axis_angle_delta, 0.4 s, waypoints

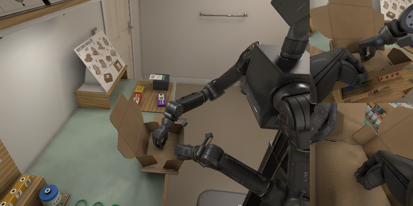R 469 -9 863, -3 15 -99, 68 72 8, 0, tips 11 35 101, 19 40 105, 2 39 103, -10 40 101, -23 44 92. L 371 33 916, 5 -71 -70, -100 -2 -5, 0, tips 12 -29 104, 17 -39 104, 4 -42 104, -11 -44 102, -24 -44 92. Base. Camera 405 683 1599, 11 -82 -56, -99 -13 -1

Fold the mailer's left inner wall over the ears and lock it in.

right position: -0.2 -0.2 -1.0; rotation: 0.03 0.97 -0.23 1.1; thumb: 0.0 0.0 -0.1; index: 0.0 -0.1 -0.1; middle: -0.1 0.4 0.3; ring: 0.0 0.3 0.2; little: 0.0 0.1 0.0
left position: 0.4 0.0 0.0; rotation: 0.00 0.95 0.30 1.0; gripper: 0.1; thumb: 0.2 -1.6 -0.6; index: 0.0 0.7 -0.3; middle: 0.0 0.2 -0.1; ring: 0.0 0.1 0.0; little: 0.1 0.2 0.0
base: 0.0 0.0 0.0
